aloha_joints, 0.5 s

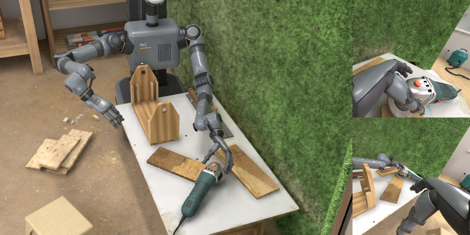R joints 48 78 -27 90 115 -70 -9, 611 -303 549, -12 36 -93, 82 57 11, 96, tips 17 -13 122, 29 102 125, 6 107 125, -18 107 121. L joints 54 9 -21 43 -2 -33 102, 868 109 398, 57 -58 -58, -71 -70 1, 88, tips 17 6 124, 28 -98 125, 6 -99 125, -17 -99 121. Torso joints 90. Base. Camera 2218 -427 1711, -78 20 -59, 24 97 1
[0.948, 0.161, -0.360, 0.752, -0.032, -0.582, 1.782, 0.91, 0.017, 0.006, 0.124, 0.028, -0.098, 0.125, 0.006, -0.099, 0.125, -0.017, -0.099, 0.121, 0.845, 1.360, -0.476, 1.567, 2.015, -1.222, -0.155, 1.00, 0.017, -0.013, 0.122, 0.029, 0.102, 0.125, 0.006, 0.107, 0.125, -0.018, 0.107, 0.121, 0.090, 0.000, 0.000, 0.000]

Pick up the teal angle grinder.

[1.077, 0.098, -0.382, 0.467, -0.086, -0.441, 1.877, 0.91, 0.017, 0.005, 0.124, 0.028, -0.097, 0.125, 0.006, -0.097, 0.125, -0.017, -0.098, 0.121, 0.844, 1.360, -0.476, 1.566, 2.016, -1.222, -0.155, 1.00, 0.017, -0.013, 0.122, 0.030, 0.106, 0.123, 0.006, 0.107, 0.125, -0.018, 0.107, 0.121, 0.090, 0.000, 0.000, 0.000]
